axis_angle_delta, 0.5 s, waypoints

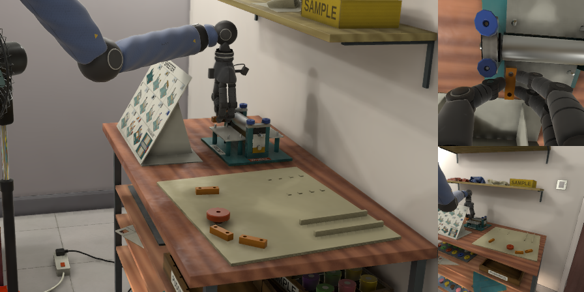R 899 -433 868, -1 0 -100, -63 -78 1, 13, tips 0 -20 177, 15 16 178, -15 16 178. Base. Camera -1008 -1557 1464, 82 49 -30, 52 -85 4

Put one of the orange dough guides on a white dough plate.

position: -0.1 0.0 -1.5; rotation: -0.87 0.50 0.02 1.1; gripper: 0.1; thumb: 0.0 1.1 -0.4; index: 0.0 -0.8 -0.2; middle: 0.0 -0.7 -0.2
